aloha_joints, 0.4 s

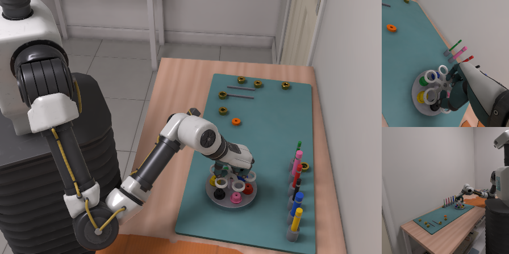R joints 1 38 130 25 -86 28, 424 -337 85, 0 -1 -100, 99 -10 0, 18, tips 17 24 107, 17 68 108, 6 45 63, -10 43 56, -22 42 51. Torso joints 315. Base. Camera 29 -974 970, 28 66 -69, 92 -39 0
[0.009, 0.661, 2.264, 0.429, -1.498, 0.486, 0.18, 0.017, 0.024, 0.107, 0.017, 0.068, 0.108, 0.006, 0.045, 0.063, -0.010, 0.043, 0.056, -0.022, 0.042, 0.051, 0.315, 0.000, 0.000, 0.000]

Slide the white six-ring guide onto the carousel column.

[0.003, 0.648, 2.252, 0.417, -1.485, 0.475, 0.02, 0.017, 0.032, 0.104, 0.019, 0.058, 0.104, 0.006, 0.045, 0.064, -0.010, 0.043, 0.056, -0.022, 0.042, 0.051, 0.315, 0.000, 0.000, 0.000]
